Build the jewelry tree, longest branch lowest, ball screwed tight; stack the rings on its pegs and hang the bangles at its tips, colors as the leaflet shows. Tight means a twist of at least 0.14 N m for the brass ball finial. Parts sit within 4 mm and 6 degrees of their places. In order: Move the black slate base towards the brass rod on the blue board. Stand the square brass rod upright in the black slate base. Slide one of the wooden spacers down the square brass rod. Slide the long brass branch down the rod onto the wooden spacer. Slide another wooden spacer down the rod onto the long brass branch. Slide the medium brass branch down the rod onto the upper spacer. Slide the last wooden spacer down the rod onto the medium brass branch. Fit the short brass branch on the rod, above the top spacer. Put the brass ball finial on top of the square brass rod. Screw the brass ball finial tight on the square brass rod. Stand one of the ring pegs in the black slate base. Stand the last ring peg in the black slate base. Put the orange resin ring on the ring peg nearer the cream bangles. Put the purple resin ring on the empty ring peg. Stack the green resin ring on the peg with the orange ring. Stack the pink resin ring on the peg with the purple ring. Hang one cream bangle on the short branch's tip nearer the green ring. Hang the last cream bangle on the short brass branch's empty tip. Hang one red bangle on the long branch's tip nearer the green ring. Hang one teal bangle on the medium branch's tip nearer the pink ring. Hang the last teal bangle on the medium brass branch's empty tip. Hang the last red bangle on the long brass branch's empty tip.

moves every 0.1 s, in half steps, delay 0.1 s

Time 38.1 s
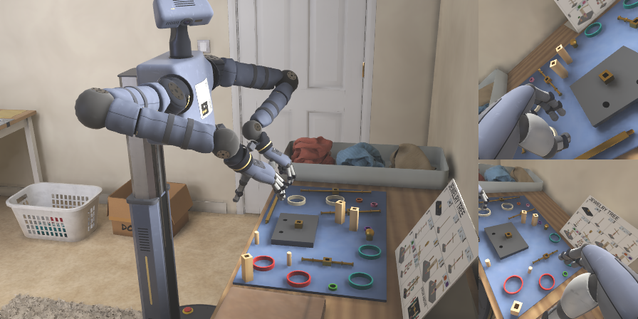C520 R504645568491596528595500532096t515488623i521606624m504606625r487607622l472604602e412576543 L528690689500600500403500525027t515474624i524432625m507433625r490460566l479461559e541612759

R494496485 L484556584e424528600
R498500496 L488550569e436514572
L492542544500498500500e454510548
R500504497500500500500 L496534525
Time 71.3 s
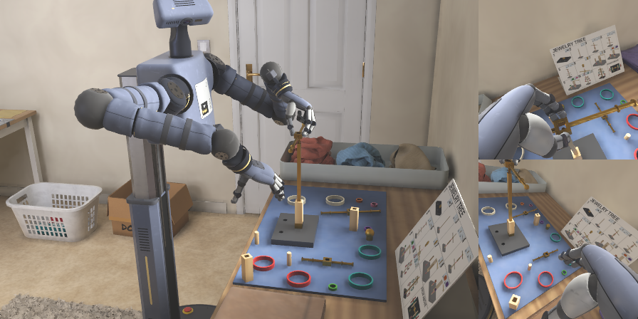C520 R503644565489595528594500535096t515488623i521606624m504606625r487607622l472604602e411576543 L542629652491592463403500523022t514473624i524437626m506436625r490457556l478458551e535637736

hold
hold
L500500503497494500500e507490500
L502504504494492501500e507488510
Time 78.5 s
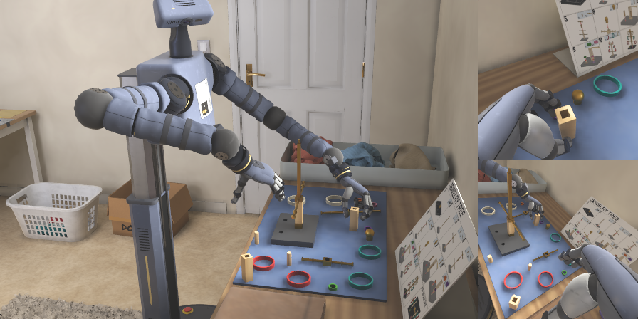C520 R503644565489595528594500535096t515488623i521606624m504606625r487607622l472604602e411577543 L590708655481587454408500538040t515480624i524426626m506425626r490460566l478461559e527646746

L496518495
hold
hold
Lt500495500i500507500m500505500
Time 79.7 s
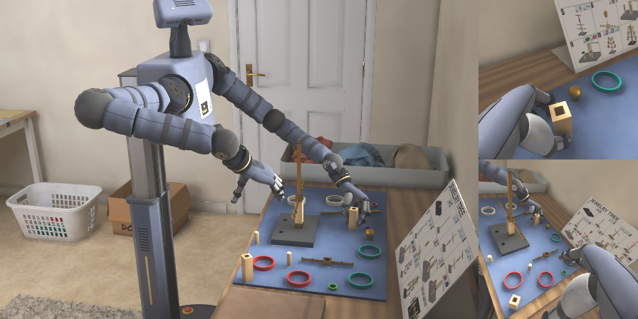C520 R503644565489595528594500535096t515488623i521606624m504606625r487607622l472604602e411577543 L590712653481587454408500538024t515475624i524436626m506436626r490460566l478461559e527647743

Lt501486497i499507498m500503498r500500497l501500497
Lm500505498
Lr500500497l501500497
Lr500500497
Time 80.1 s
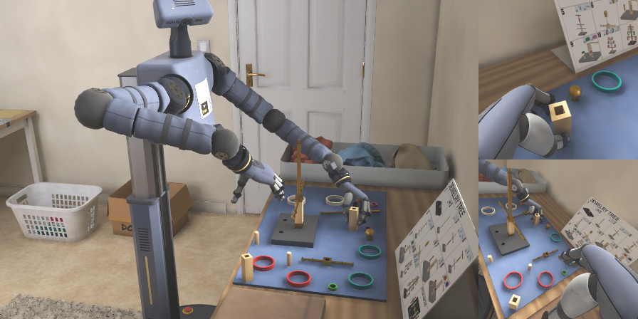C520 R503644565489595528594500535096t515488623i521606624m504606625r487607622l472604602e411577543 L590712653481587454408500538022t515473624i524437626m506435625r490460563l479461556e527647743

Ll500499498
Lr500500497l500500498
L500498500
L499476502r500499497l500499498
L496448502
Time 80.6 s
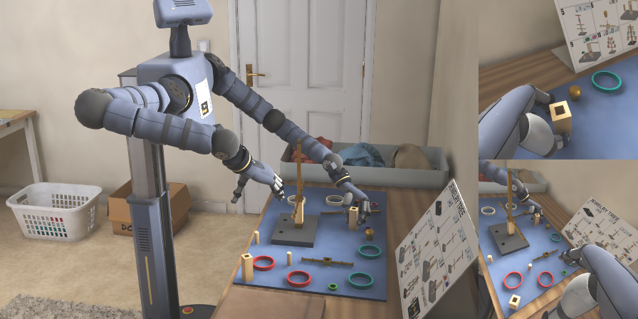C520 R503644565489595528594500535096t515488623i521606624m504606625r487607622l472604602e411577543 L590711653481587454408500538022t515473624i524437626m506435625r490460559l479460554e527647743

L484424501500498500500
L470408500r499499499l500499499e505476546
L460404500499496502500e503476545
L456404499499496502500e502478537
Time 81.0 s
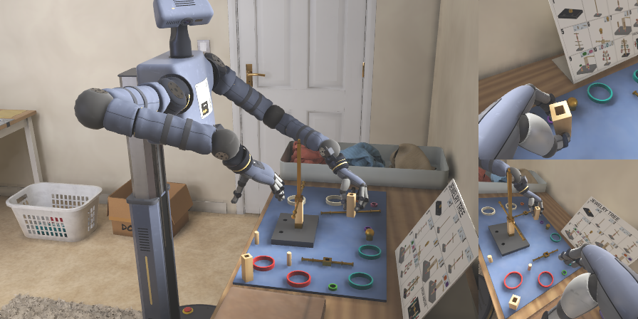C520 R503644565489595528594500535096t515488623i521606624m504606625r487607622l472604602e411577543 L586695653482587454407500537022t515473624i524437626m506436625r490459557l479459552e527644751

L454404498500496500500r500499499e504478531
L454404498502496501500
L451404498500496503500
L450406497499496502500
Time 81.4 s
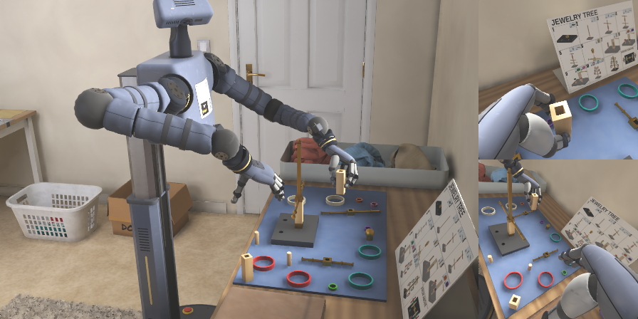C520 R503644565489595528594500535096t515488623i521606624m504606625r487607622l472604602e411577543 L576674653484587453406500533022t515473624i524437626m506436625r490458556l478458551e528640758

L448406499500496500500
L446408499
L444410498502498501500e526468492
L440410497500496503500e529466485
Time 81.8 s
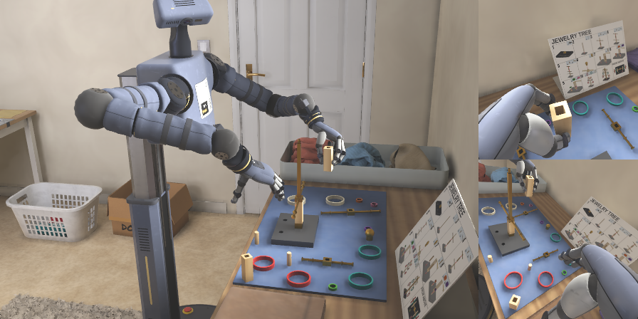C520 R503644565489595528594500535096t515488623i521606624m504606625r487607622l472604602e411577543 L565652653486587452405501530022t515473624i524437626m506436625r490458556l478458551e530635759

L437412497500494503500e531466476
L435418496502494501500e533466467
L440426497500496500500e531466463
L447440497500498500500
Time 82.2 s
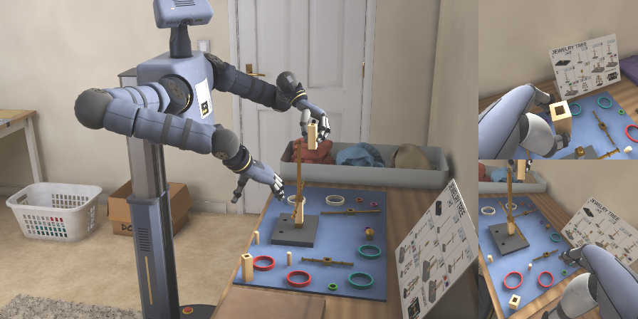C520 R503644565489595528594500535096t515488623i521606624m504606625r487607622l472604602e411577543 L551633652488587451403500525022t515473624i524437626m506436625r490458556l478458551e536629755

L460470497502498501500
L474496498
L488506499
hold
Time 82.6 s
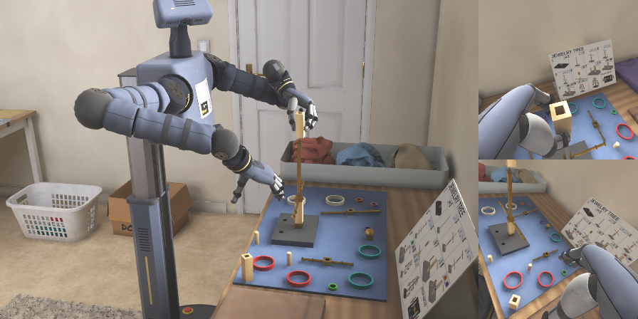C520 R503644564489595528594500535096t515488623i521606624m504606625r487607622l472604602e411577543 L542625652489587451403500523022t515473624i524437626m506436625r490458556l478458551e539626750

hold
hold
L498506499498494503500
L497508500496490505500
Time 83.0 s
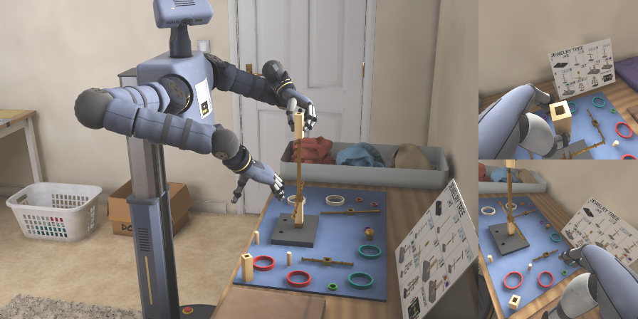C520 R503644565489595528594500535096t515488623i521606624m504606625r487607622l472604602e411577543 L542625652489587451403500523022t515473624i524437626m506436625r490458556l478458551e539626750

L497516500498492503500
L500522500
L500524500t503488497r500499499
L500522503
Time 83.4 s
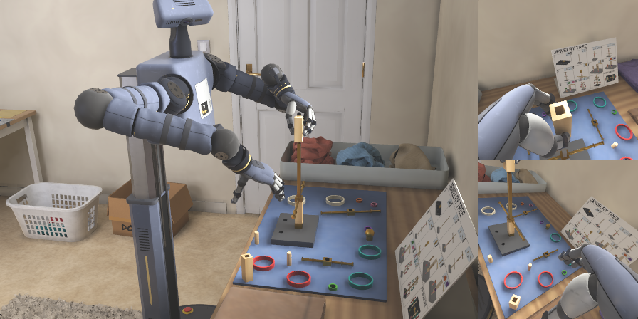C520 R503644565489595528594500535096t515488623i521606624m504606625r487607622l472604602e411577543 L542629652489586449402498518022t515473624i524437626m506436625r490458556l478458551e538628749

L499520502
L500518500
hold
hold
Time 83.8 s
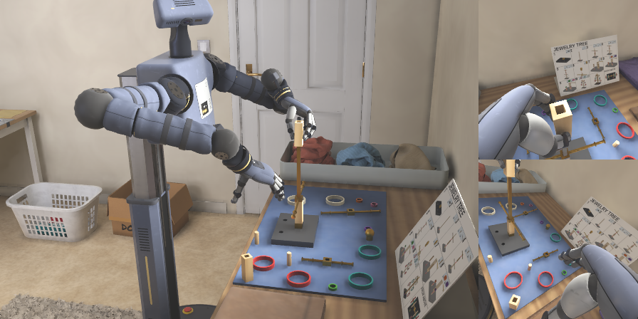C520 R503644565489595528594500535096t515488623i521606624m504606625r487607622l472604602e411577543 L542632652489586449402498518022t516473624i524437626m506436625r490457556l478458551e536630751

hold
L500526500t501489498
L500550500
L499568502e479524521
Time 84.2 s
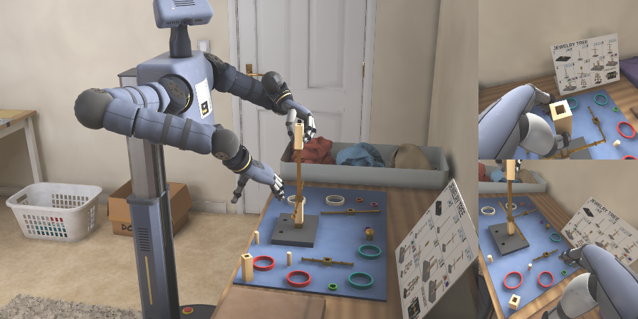C520 R503644564489595528594500535096t515488623i521606624m504606625r487607622l472604602e411576543 L542636652489586449402498518022t516473624i524437626m506436625r490457556l478458551e536632752

L499576502e475526523
L500580500e471528521
L500582500e470528520
L499582502e470528517
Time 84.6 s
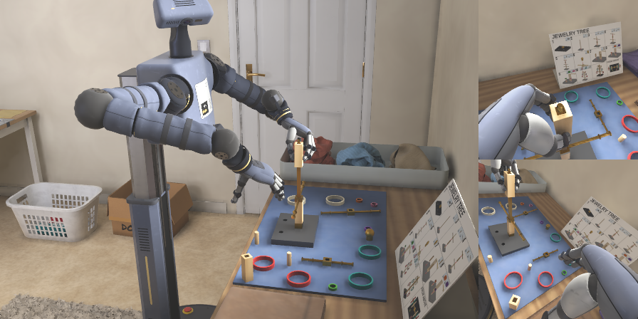C520 R503644565489595528594500535096t515488623i521606624m504606625r487607622l472604602e411577543 L542652652489586449402498518022t516473625i524437626m506436625r490457556l478458551e529638757

L499580502e471526515
L500576500e473522512
L500572500e476518509
L499558502e482514507
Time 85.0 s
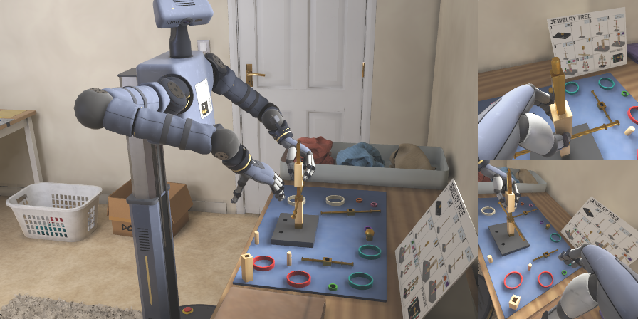C520 R503644565489595528594500535096t515488623i521606624m504606625r487607622l472604602e411577543 L542669652489586449402498518022t516473625i524437626m506436625r490457556l478458551e522644760

L499544502
L500530500
L500520500t500488497
hold
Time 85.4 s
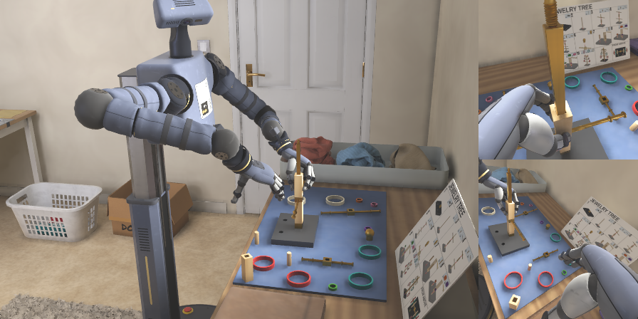C520 R503644565489595528594500535096t515488623i521606624m504606625r487607622l472604602e411577543 L542678652489586449402498518022t515473625i524437626m506436625r490457556l478458551e519647761

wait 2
L500506500t500492498i499505498m500503499
Lt500498500i500501500m500501500
Lt500501500i500499500m500499500
L500504500t500502500i500497500m500497500
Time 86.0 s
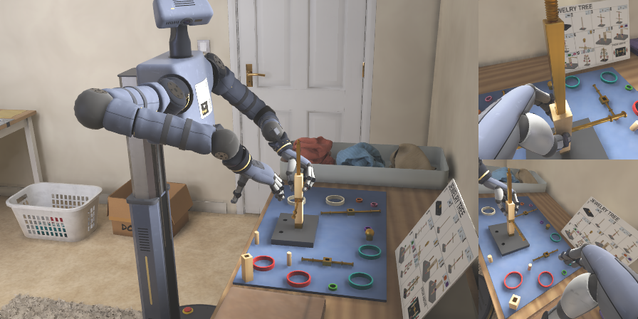C520 R503644565489595528594500535096t515488623i521606624m504606625r487607622l472604602e411577543 L542678652489585449402498518022t515473625i524437626m506436625r490457556l478458551e518648762

Lt500503500i500496500m500496500
L500502500t500505500i500493500m500495500r500501501l500500501
Li500493500m500495501r500502504
Ll501502505
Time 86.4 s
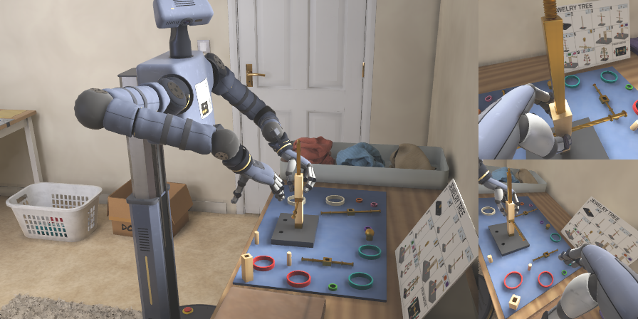C520 R503644565489595528594500535096t515488623i521606624m504606625r487607622l472604602e411577543 L542678652489586449402498518032t515478625i524430626m506431625r490458556l478458552e518648761

Lm500498500r500501507l500501503
Lm500499500r500501505
Lm500499500r500500504l501502503
Lr500500502l501502503
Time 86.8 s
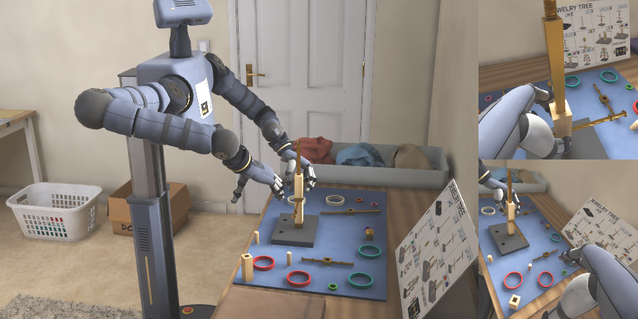C520 R503644565489595528594500535096t515488623i521606624m504606625r487607622l472604602e411577543 L542678652489586449402498518037t515480625i524427626m506428625r490460563l478460555e518648761

Lr500500502l501501504
Ll500500502
L500500500
hold
L501496506
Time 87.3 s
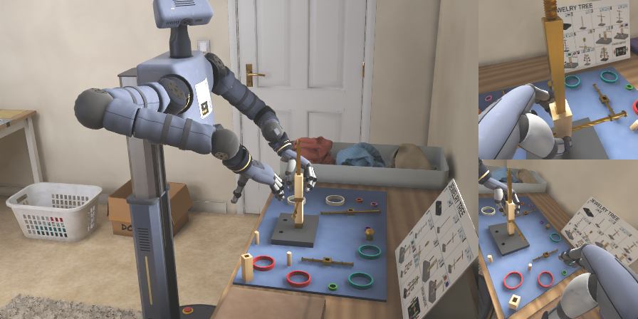C520 R503644565489595528594500535096t515488623i521606624m504606625r487607622l472604602e411577543 L542678652489586449402498518038t515480625i524427626m507427625r490460566l479461559e518648761

L505482524
L512474544500496500500
L525480559502484501500
L534494564502474501500t500501500i500499500m500498500e493476540
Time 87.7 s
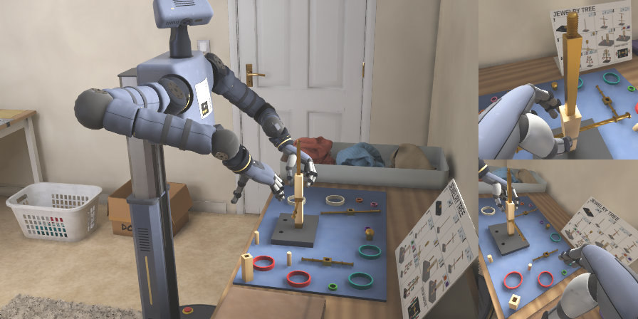C520 R503644564489595528594500535096t515488623i521606624m504606625r487607622l472604602e411577543 L543674657490586449401498517038t515480625i524427626m507427625r490460566l479462559e518645766

L539508557502468501500
L539518547503466502500
L540524543503466502500
L539524542504464501500
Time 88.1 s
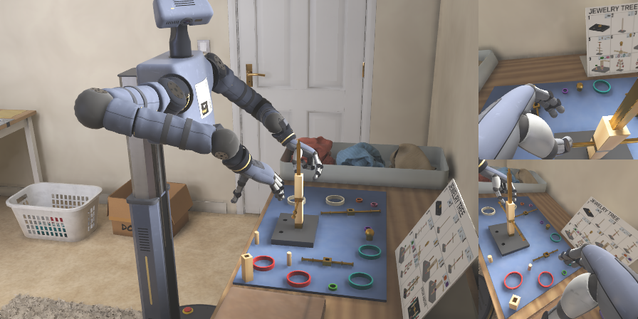C520 R503644565489595528594500535096t515488623i521606624m504606625r487607622l472604602e411577543 L552675669500586449400497494040t515480625i524426626m507426625r490460566l479462559e515643772

L539524542504464501500
L537524538503464502500
L536524535503464502500e502508487
L536524532504464501500
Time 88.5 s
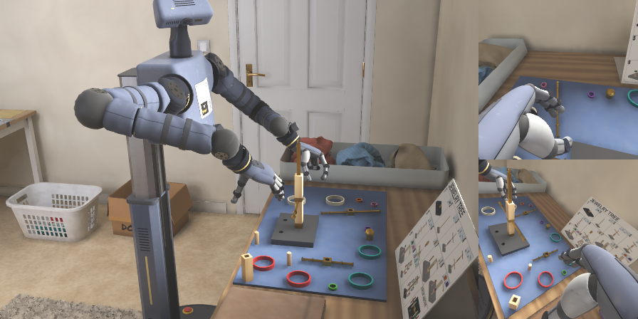C520 R503644565489595528594500535096t515488623i521606624m504606625r487607622l472604602e411577543 L561680679512587453406496467040t515480625i524426626m507425625r490460566l479462559e513645772

L535524527504464501500
L534524521503464502500
L534524518503464502500
L534524515503466502500
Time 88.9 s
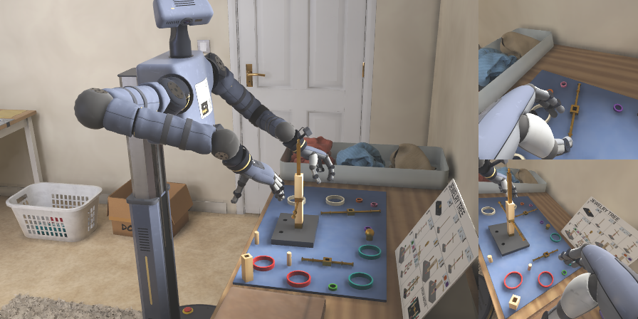C520 R503644565489595528594500535096t515488623i521606624m504606625r487607622l472604602e411576543 L569684685523589460418495443040t515480625i524426626m507425625r490460566l479462559e513649767

L533524510504466501500e514514458
L532522504503464500500e516512452
L528524499502464501500
L529522495503464502500
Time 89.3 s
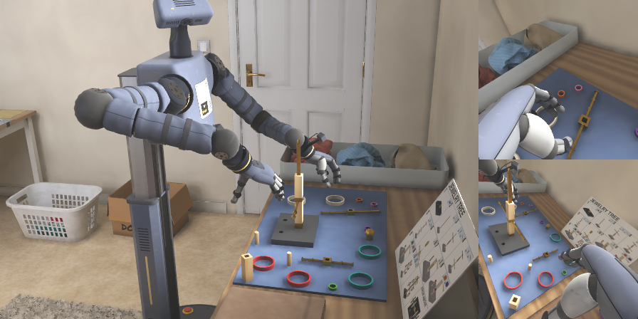C520 R503644565489596528594500535096t515488623i521606624m504606625r487607622l472604602e411577543 L576689688531590469436496423040t515480625i524426626m507425625r490460566l479461559e515652758

L529522492504464501500
L527522488504464501500
L525524487503466502500
L526522485503466502500
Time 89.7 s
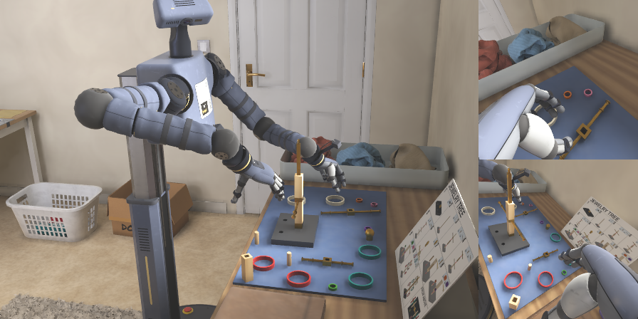C520 R503644565489596528594500535096t515488623i521606624m504606625r487607622l472604602e411576543 L583694687537591481460497408040t515480625i524426626m507425625r490460566l479461559e518655743

L526524485503464502500
L525522487502466501500
L522522487503470500500
L520522490503476500500
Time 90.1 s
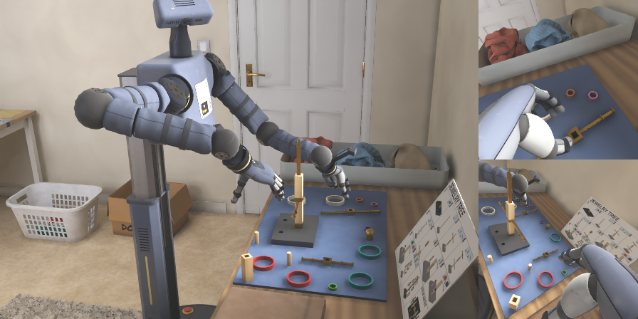C520 R503644565489596528594500535096t515488623i521606624m504606625r487607622l472604602e411576543 L588698684538592492483498402040t515480625i524426626m507425625r490460566l479461559e520655727

L512526494502484501500
L507524498500490500500e509490479
L501516498
hold
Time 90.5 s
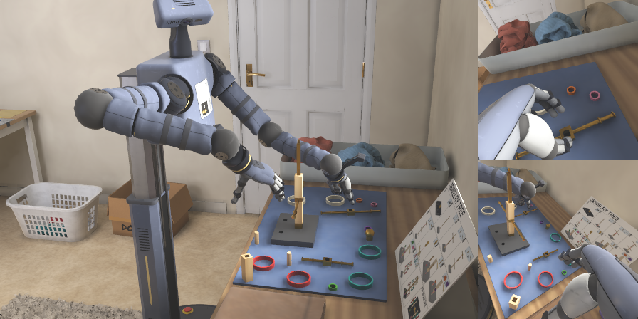C520 R503644564489595528594500535096t515488623i521606624m504606625r487607622l472604602e411576543 L592704683539592500500500400040t515480625i524426626m507425625r490460566l479462559e522653718

L500502500
hold
L502508501
L502532501
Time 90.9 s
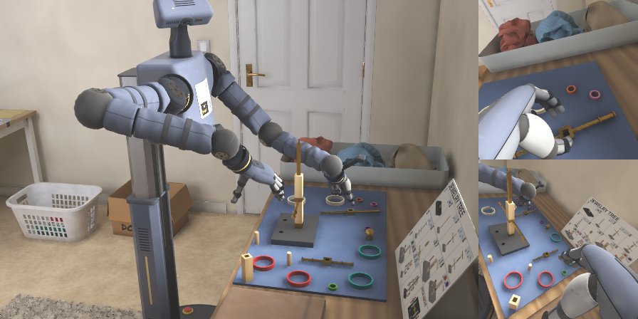C520 R503644565489595528594500535096t515488623i521606624m504606625r487607622l472604602e411577543 L592704682539592500500500400040t515480625i524426626m507425625r490460566l479462559e522653718

L500550500
L498552499
L498542499
L500524500
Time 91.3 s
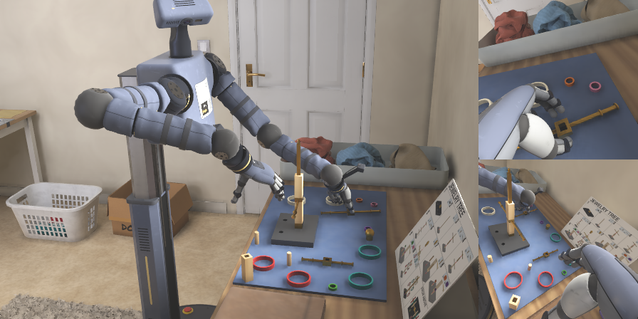C520 R503644565489595528594500535096t515488623i521606624m504606625r487607622l472604602e411577543 L592714683539592500500500400040t515480625i524426626m507425625r490460566l479461559e521653715

hold
hold
Lt500494499i500506499m500505500
hold
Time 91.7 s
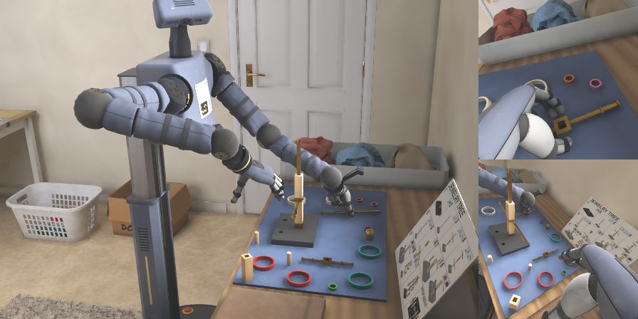C520 R503644565489596528594500535096t515488623i521606624m504606625r487607622l472604602e411576543 L592715683539592500500500400040t515480625i524426626m507425625r490460566l479462559e520653713

Lt500494500i500506500
Li500504500m499505500
Lt500497500i500504500
Lt500496500i500505500m500505500
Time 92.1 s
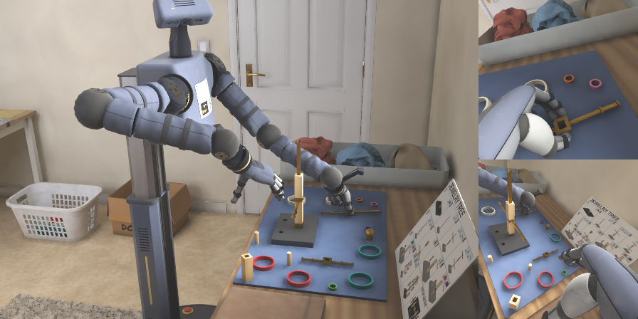C520 R503644565489595528594500535096t515488623i521606624m504606625r487607622l472604602e411577543 L592715683539592500500500400027t515474625i524433625m506431625r490460566l479462559e520653713

Lt500495500i500505500m500505500
Lt500501500i500499500
Lm500502500
Lt500494498i499504499l500499500
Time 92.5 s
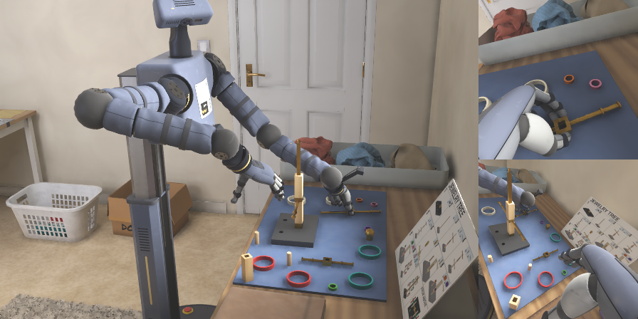C520 R503644565489595528594500535096t515488623i521606624m504606625r487607622l472604602e411577543 L592715683539592500500500400025t515474625i524434626m507434625r490460566l479462559e520653713

Lt501489498i499507499m500503499r500500498l500499498
Lt501486497i499508498m499505498r500500497l501500497
Ll501499497
Lt501488497r500500497l501499498
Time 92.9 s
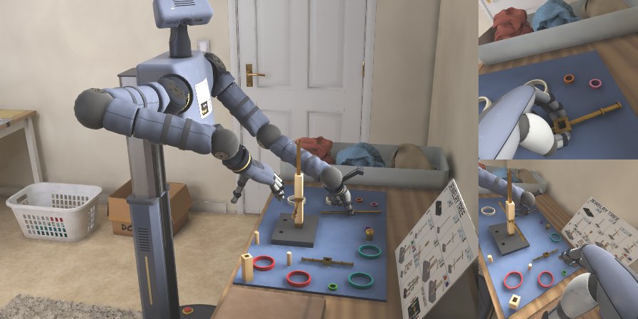C520 R503644565489595528594500535096t515488623i521606624m504606625r487607622l472604602e411577543 L592715683539592500500500400022t515472624i524436626m506435625r490460564l479461557e520653713

Lm500505498r500500497l501499498
Ll500500498
Lr500500497l500500498
L500496500
L500474500500502500500r500499497l500499498
L499448502500508500500t501491498i499506499m500504499l500499498
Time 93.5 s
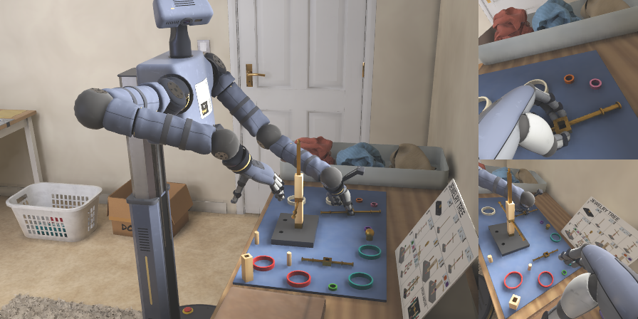C520 R503644565489595528594500535096t515488623i521606624m504606625r487607622l472604602e411577543 L592715683539592500500500400022t515472624i524436625m506435625r490460559l479460554e520653714

L486430505500518500500t501492498i499505499m500503499e507504560
L476428509500528500500t501491498i499506499r499499499l500499499e505504576
L473434509500534500500t501489497i499507498m499505498
L473442509500536500500t502488497r499499499
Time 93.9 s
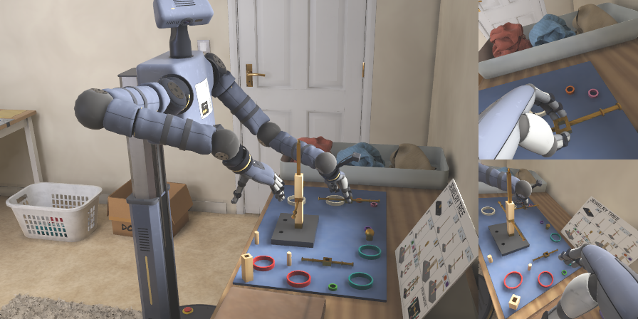C520 R503644564489595528594500535096t515488623i521606624m504606625r487607622l472604602e411577543 L589701683539592494487500401022t515472624i524436626m507435625r490459557l478459552e521655726

L472446507500536500500r500499499
L472446507500536500500
L472446507502538501500i499507498r500499499
L474446505500536500500e509478557
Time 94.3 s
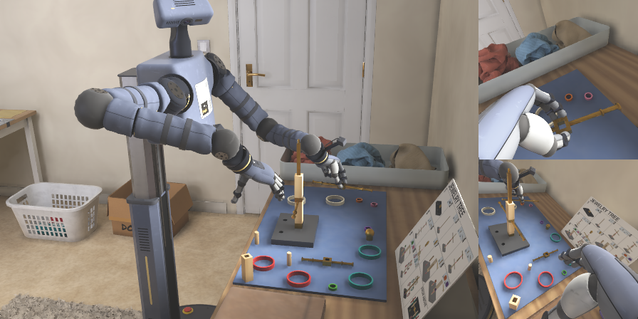C520 R503644565489595528594500535096t515488623i521606624m504606625r487607622l472604602e411577543 L583689684536592485463500407022t515472624i524436626m506435625r490458556l478458551e520654740

L472446501500536500500
L472446497500536500500
L470444493500536500500
L468442489500536500500
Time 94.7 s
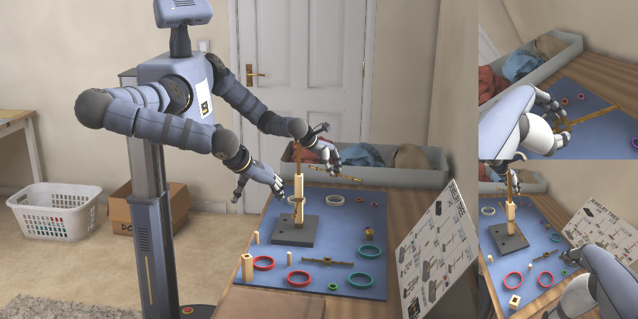C520 R503644565489595528594500535096t515488623i521606624m504606625r487607622l472604602e411577543 L576675684530592475436500423022t515472624i524436626m506435625r490457556l478458551e521650752

L468444483500536500500e515474524
L467446480499536502500e518472516
L467444475499536502500e518474509
L465444471500536500500e520476500
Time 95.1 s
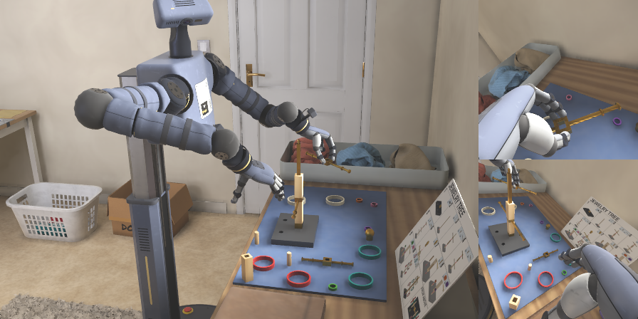C520 R503644565489595528594500535096t515488623i521606624m504606625r487607622l472604602e411577543 L568662681522592468417500444022t515472624i524436626m506435625r490457556l478458551e524645757

L463444467500536500500e522478494
L463446462500536500500e524478485
L461444458500536500500e527478478
L461444455499536502500e530478470
